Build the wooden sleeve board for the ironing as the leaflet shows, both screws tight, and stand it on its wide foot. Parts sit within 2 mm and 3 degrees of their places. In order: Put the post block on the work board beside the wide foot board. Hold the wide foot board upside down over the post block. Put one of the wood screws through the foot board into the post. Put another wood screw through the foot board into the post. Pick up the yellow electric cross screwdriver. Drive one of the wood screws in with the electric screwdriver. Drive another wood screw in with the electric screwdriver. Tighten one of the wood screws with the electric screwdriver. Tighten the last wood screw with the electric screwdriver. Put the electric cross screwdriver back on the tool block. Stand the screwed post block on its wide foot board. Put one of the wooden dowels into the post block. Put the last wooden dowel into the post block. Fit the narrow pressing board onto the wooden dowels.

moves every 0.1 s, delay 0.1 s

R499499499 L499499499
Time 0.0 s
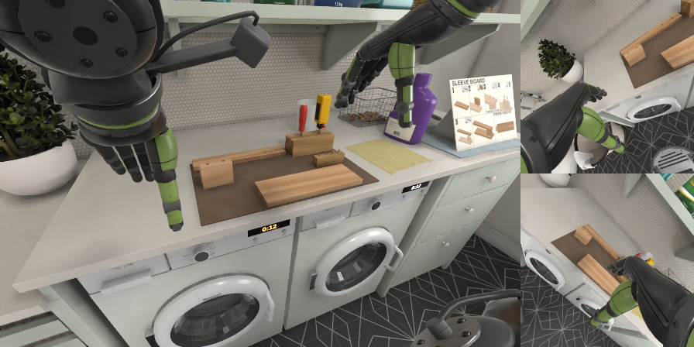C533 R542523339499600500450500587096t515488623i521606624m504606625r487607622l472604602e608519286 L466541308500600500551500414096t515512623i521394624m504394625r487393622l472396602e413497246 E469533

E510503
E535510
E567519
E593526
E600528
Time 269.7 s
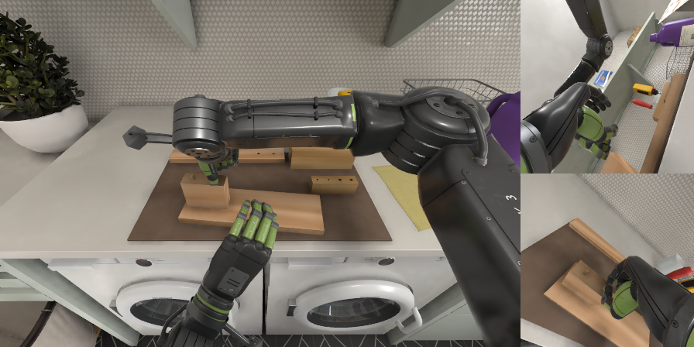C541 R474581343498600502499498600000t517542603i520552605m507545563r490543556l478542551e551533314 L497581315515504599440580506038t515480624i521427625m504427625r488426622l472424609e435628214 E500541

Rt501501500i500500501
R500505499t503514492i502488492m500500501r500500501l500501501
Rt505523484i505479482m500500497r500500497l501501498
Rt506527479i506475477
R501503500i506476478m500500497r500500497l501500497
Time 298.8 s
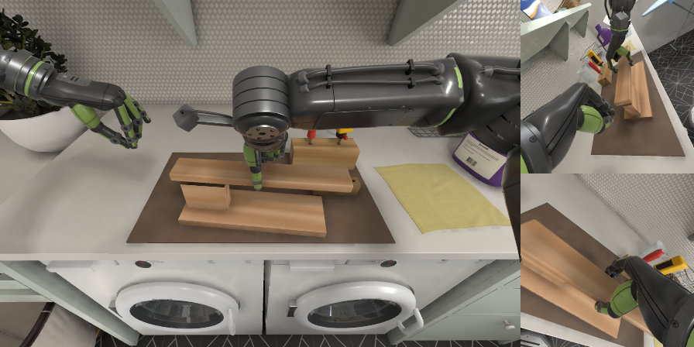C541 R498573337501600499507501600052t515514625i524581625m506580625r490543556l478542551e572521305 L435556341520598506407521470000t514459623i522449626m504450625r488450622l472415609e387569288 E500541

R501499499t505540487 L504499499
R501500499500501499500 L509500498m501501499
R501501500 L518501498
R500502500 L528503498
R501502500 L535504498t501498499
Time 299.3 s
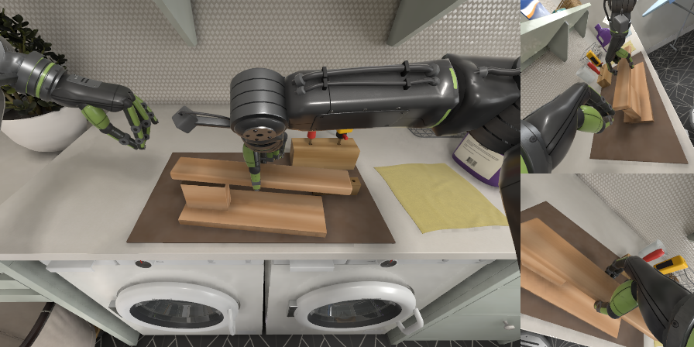C541 R498573338502600499508501600051t517514624i524581625m506580625r490543556l478542551e572521305 L440557341520598506407521470000t514459623i521449626m504450625r488450622l472415609e388570289 E500541

R501501499 L540504498
R501501499501501500500 L541504499
R501501498t502540488 L540505498
R501502498 L534507498
R501502499e499499500 L525509498l500501500
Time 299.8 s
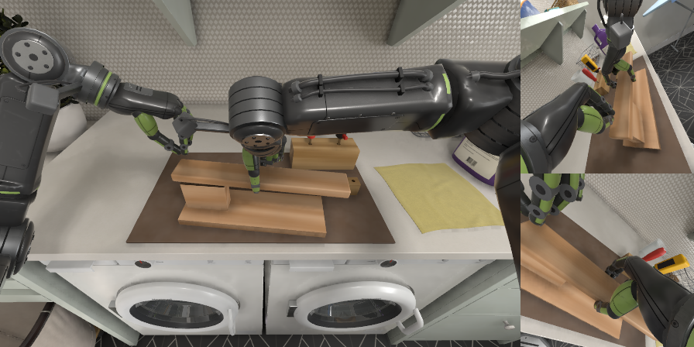C541 R498575338502600500509500600052t517514624i524581625m506580625r490543556l478542551e571522306 L460560341520598506407521470000t514459623i521449626m504450625r488450622l472415609e395572295 E500541

R500502499 L516511498
R500500498 L507513499
R501500498 L502511499i500503499
L501507499t501497500i499503499
L501503498
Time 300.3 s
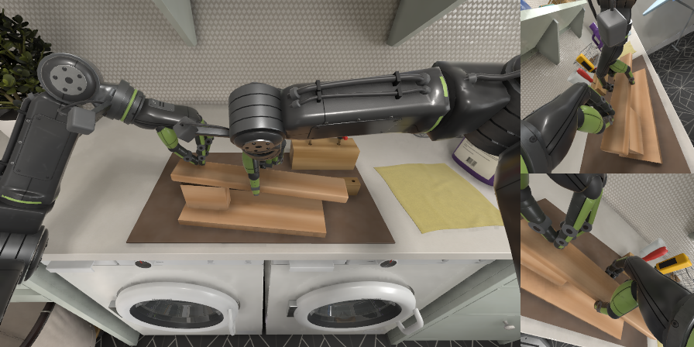C541 R497577338502600500509500600052t517514624i524581625m506580625r490543556l478542551e571522306 L466566341520598506407521470000t514459623i522449626m504450625r488450622l472416609e398577295 E500541

L501501498
hold
Li500503499
hold
Rt501540488
hold
R501498499500499500500
hold
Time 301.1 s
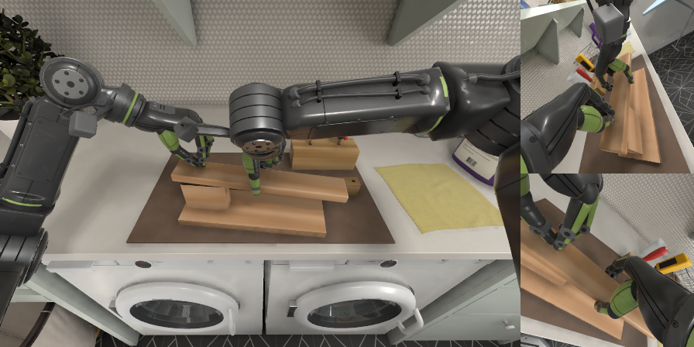C541 R498577338502600500509500600052t516514624i524581625m506580625r490543556l478542551e571522306 L466567341520598506407521470000t514458624i521449626m504450625r488450622l472416609e398577295 E500541

hold
R501498498
R501497498500499500500 Lt500498499
hold
hold
hold
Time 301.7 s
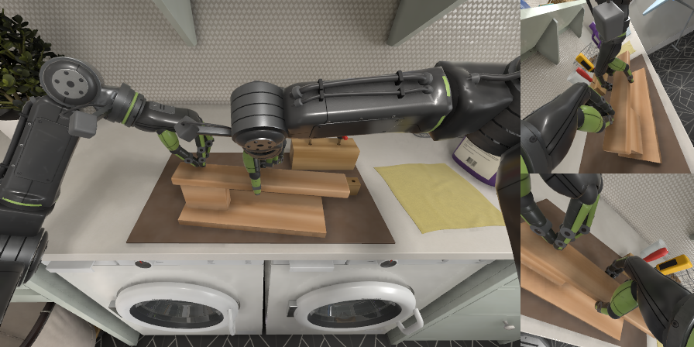C541 R498577338502600499508500600052t515514624i524581625m506580625r490543556l478542551e571522305 L466567341520598506407521470000t514458624i521449626m504450625r488450622l472416609e398577294 E500541

Lt501498499
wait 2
L501500499
L501502499
L501504499
L501506498
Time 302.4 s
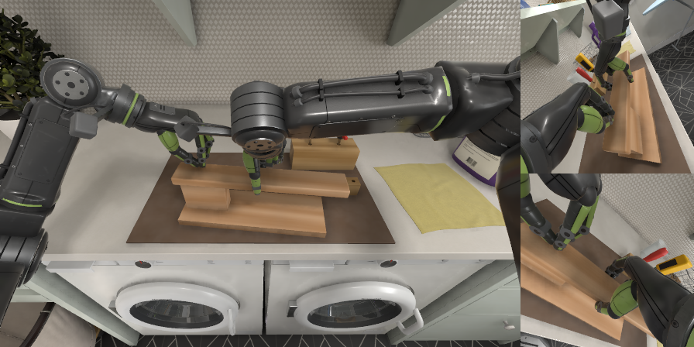C541 R498577338502600500508500600052t515514624i524581625m506580625r490543556l478542551e571522305 L466568341520598506407521470000t514459623i521449626m504450625r488450622l472416609e398578294 E500541

L501507498
L501508499
L501508499
R501499498500499500500 L501508499t501492497i500506498m500502499l500501500
R501501499 L502511499t503479491i499513494m500506497l500502500
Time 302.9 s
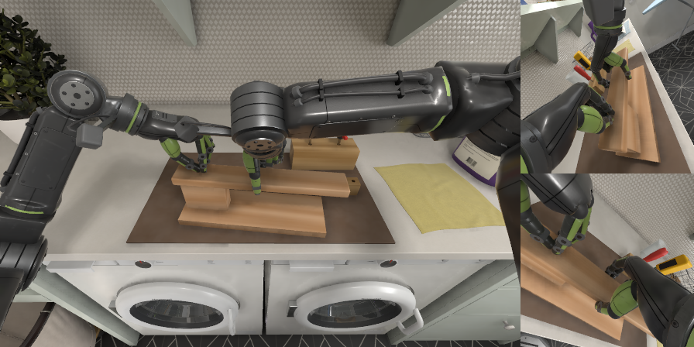C541 R498576338502600500508500600052t515514624i524581625m506580625r490543556l478542551e571522306 L466572341520598506407521470000t515458623i521449626m504450625r488450622l472416609e397580293 E500541

R501501499 L502514500t505468482i498520490m500510495l500502500
R501501499 L503518500t505469482i497520490l500502500
R501502499 L501521501l500502500
R501501499 L500524503l501503500
R501500499 L501526503
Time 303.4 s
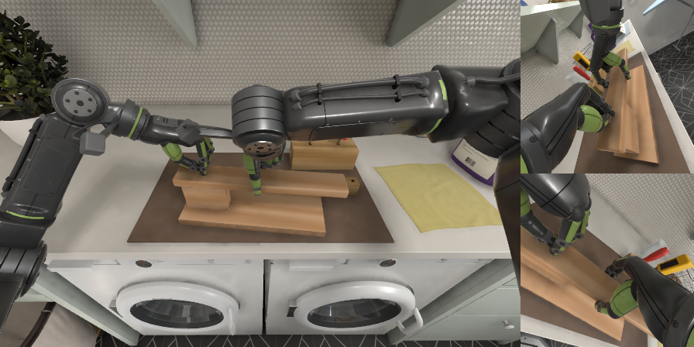C541 R498578339502600500507500600052t516514624i524581625m506581626r490543556l478542551e571524307 L466574342522597507407523471000t513452621i521451625m502452623r487450622l472419609e396582292 E500541

R501500501500500500500 L501500501500500500500t507472484i498519490l500502500
L501500501m502507497l500502500
Lm503508496l500502500
Lt506474483i498519490l500502500
Li498518491m502508496l500502500
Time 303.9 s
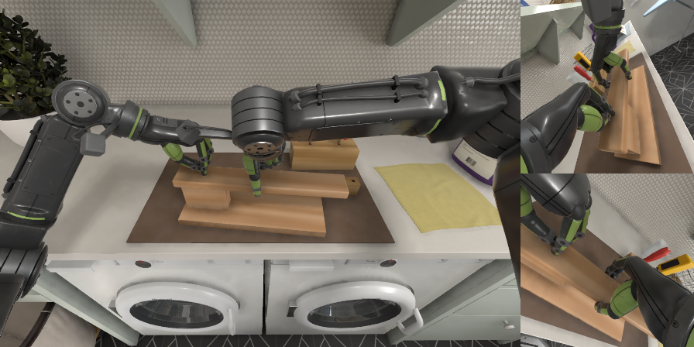C541 R498578338502600499507500600052t515513624i524580625m506579625r490543556l478542551e571523306 L466574342523597508407524471000t513450621i522451625m504451624r487450622l473423609e397582291 E500541

Rt502537490i498482497m500482495 Lt504476484i499517492m500508496l500502500
Rt501517497i499492499m500492498 Lt503483489i500514494m499506498
Rt500499500i500501500m500501500 Lt503491494i502509497m500503500l500501500
Rt500497500i500502500m500502500 Lt501500498i502504499m501500501
Rt500496500i500504500m500504500 Lt498513504i498493502m501497501
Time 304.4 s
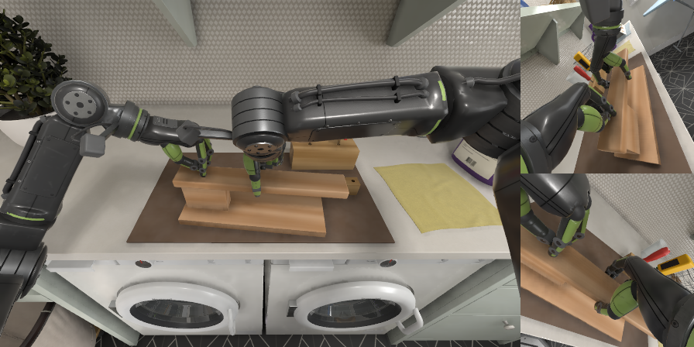C541 R498578339502600500507500600054t516512624i523581625m506580625r490543556l478542551e571523306 L466574341523597508407524471000t514445617i525456623m502452624r488450622l472425609e396582292 E500541

Rt500488499i500513500m500512500r500499502l500499501 Li499495502
Rt499483499i500516500m500515500r500498506l501498505 Lt498512504
Rt499489500i500509500m500511500r500499505l500498504 Lt498512504m500498502
Rt500497501m500504500r500499503l501498506 Lt498512503i501497501
Rr500500502 Lt497512503i502496501
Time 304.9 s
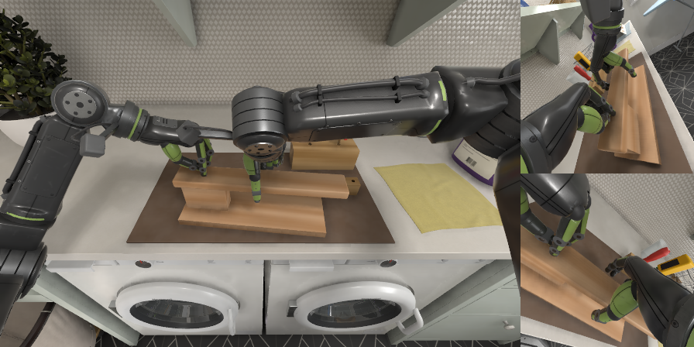C541 R498578338502600500507500600085t515496624i524596625m507595626r490541561l478540555e571523306 L466574341523597508407524471000t514448617i523451625m503451624r488450622l472425609e396582291 E500541

Rr500500502l501499504
Rt500502500r500500502
Rr500500502 Lt496511503i502495502
Rr500500502 Li502495502
hold
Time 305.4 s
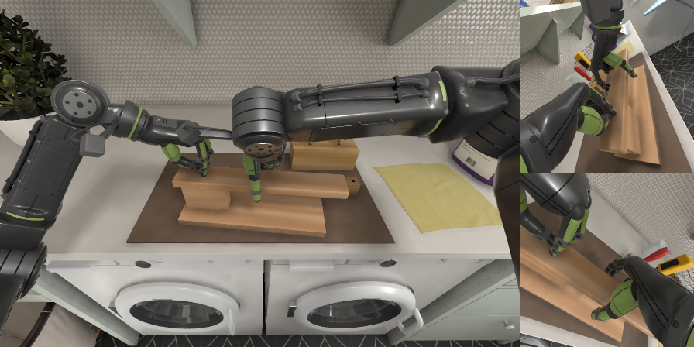C541 R498578338502600500507500600082t515499625i524595625m507595626r490541564l479539559e571523306 L466574341523597508407524471000t514451616i525449626m504452624r488450622l472425609e396582291 E500541

Rr500499501
Rr500499501 Li499501500m500498501
Li498502499
R501500499 Li498502499
Lt498501501i498502500
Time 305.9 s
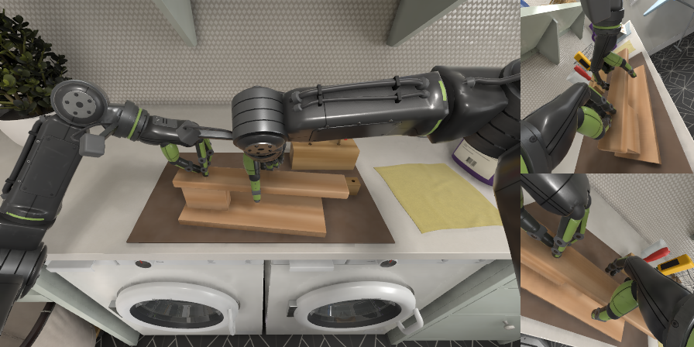C541 R498578338502600500507500600082t515499624i524595625m507595626r490540566l479539560e571523306 L466574341523597508407524471000t512459619i525448626m504451624r488450622l472425609e396582291 E500541

hold
Li498502500
hold
R501498499 L501500499
R501494499 L501496498i500501500
